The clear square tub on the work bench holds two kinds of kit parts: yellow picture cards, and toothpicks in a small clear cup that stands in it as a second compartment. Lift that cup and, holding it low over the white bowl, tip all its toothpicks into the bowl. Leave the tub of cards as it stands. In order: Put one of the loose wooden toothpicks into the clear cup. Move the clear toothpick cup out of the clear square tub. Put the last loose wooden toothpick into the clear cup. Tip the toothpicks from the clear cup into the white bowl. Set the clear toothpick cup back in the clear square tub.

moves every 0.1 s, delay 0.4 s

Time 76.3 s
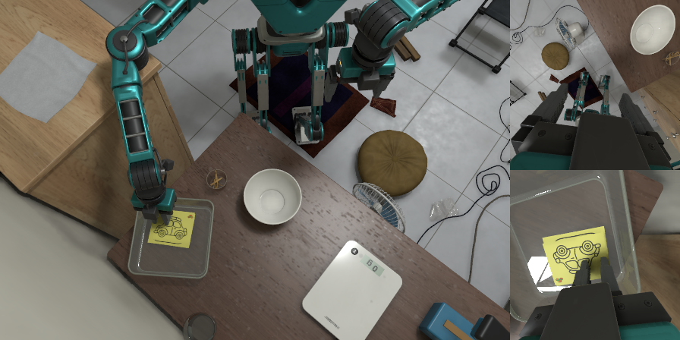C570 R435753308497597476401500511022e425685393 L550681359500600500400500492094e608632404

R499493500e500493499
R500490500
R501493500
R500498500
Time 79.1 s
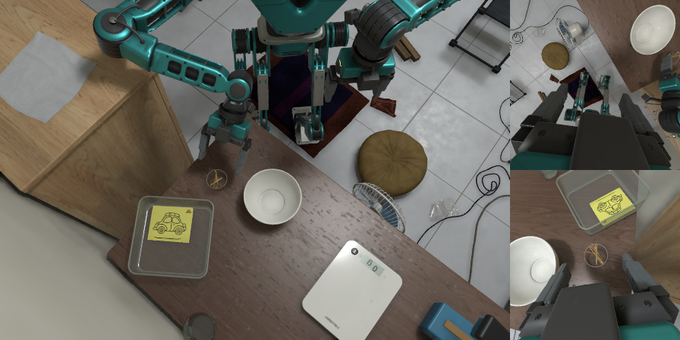C570 R475734339474577441409500540094e422675395 L550681359500600500400500492094e608632404

R493519484
R492524482
R493525486
R496520490
R498513494500500499478
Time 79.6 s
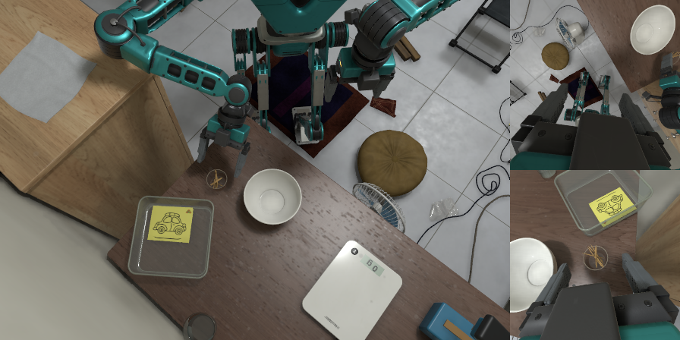C570 R474738336474576441408499540094e423677394 L550681359500600500400500492094e608632404

R498509497
R499504499500500500500
R500501500
hold
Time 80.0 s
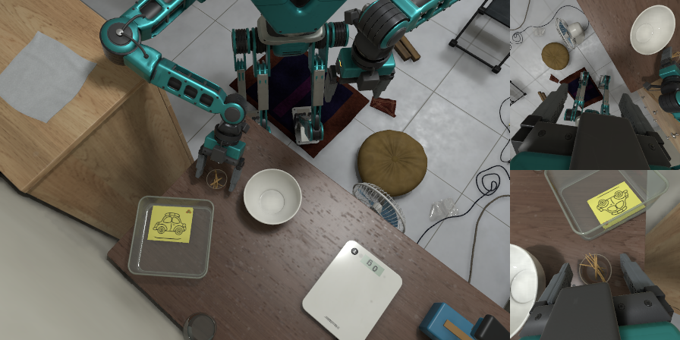C570 R471748330474577441409499540078e424681393 L550681359500600500400500492094e608632404

R500500500500500500479
hold
hold
R500501500
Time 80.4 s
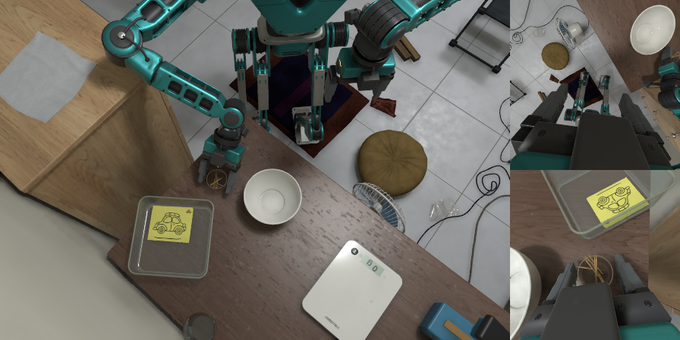C570 R471750330474577441409500540070e424682393 L550681359500600500400500492094e608632404

hold
hold
R500493500
R500484500
